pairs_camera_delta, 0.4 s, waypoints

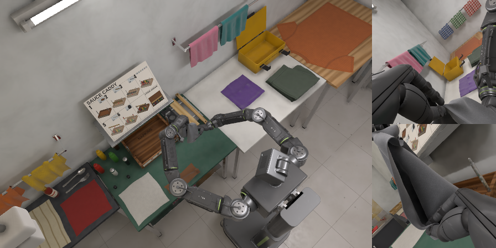R 57 89 1779, -43 87 -23, -89 -36 29, 0, tips 10 35 104, 15 40 105, 2 40 106, -10 38 103, -24 40 91. L 10 -12 1643, 35 6 93, -44 89 10, 0, tips 12 -25 104, 18 -36 103, 3 -36 105, -11 -38 103, -23 -40 92. Base. Camera 1821, -10 -48 -87

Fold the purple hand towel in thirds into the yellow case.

R: position x=+41 y=-41 z=+0 rotation rx=+13.2 ry=+8.1 rz=+3.5 thumb thumb_x=+5 thumb_y=+17 thumb_z=-7 index index_x=+1 index_y=-9 index_z=-4 middle middle_x=+1 middle_y=-6 middle_z=-3 ring ring_x=+0 ring_y=+0 ring_z=+0 little little_x=+0 little_y=+0 little_z=+0 | L: position x=+3 y=+13 z=-1 rotation rx=-2.1 ry=-7.4 rz=-13.3 thumb thumb_x=+2 thumb_y=-14 thumb_z=-4 index index_x=-1 index_y=+6 index_z=-3 middle middle_x=+1 middle_y=+2 middle_z=-2 ring ring_x=+0 ring_y=-1 ring_z=+0 little little_x=+1 little_y=+0 little_z=+0 | base forward=+0 left=+0 turn_left=+0.0
